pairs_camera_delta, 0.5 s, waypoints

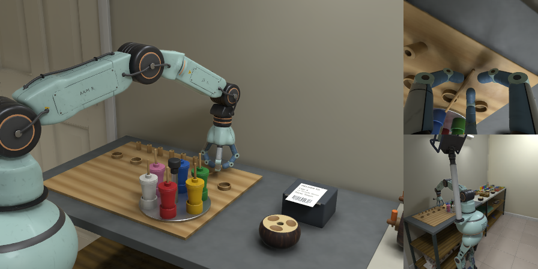R 54 113 1585, -7 96 26, 81 21 -54, 28, tips 0 -22 133, 19 11 133, -19 11 133. Base. Camera 683, 1 -94 -35

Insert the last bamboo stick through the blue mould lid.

position x=+0 y=+11 z=+4 rotation rx=-0.6 ry=-0.1 rz=+0.3 grip=-3 thumb thumb_x=+0 thumb_y=+3 thumb_z=+0 index index_x=-2 index_y=-1 index_z=+0 middle middle_x=+2 middle_y=-1 middle_z=+0 | base forward=+0 left=+0 turn_left=+0.0
